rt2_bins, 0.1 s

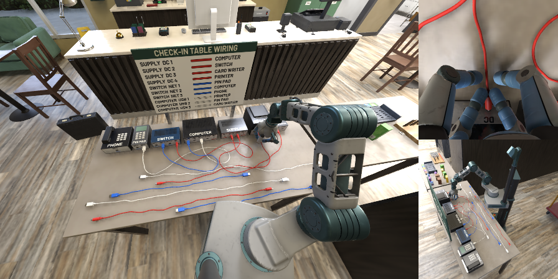R 591 21 30, 12 6 -99, 33 94 10, 22, tips 0 -26 157, 25 0 157, 0 15 158, -15 0 157. Base. Head 16 54. Camera 10 183 721, 57 16 -81, 28 -96 0

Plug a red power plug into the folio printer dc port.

0 126 127 129 127 130 128 190 128 128 128 128 128 128 128 128 128 126 128 127 128 128 128 128 128
